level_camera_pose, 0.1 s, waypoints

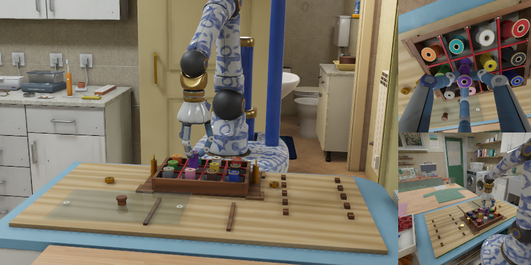R -13 400 1320, 0 100 -1, 59 -1 -81, 22, tips 0 -19 146, 17 9 146, -16 9 145. Base. Camera 501, 0 25 97, 100 -1 0
R497600580500600499559499419022t500500500i500500500m500500500 B500500500

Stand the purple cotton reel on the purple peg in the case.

R497601580500600499559499419007t500516493i484487490m519489490 B500501500
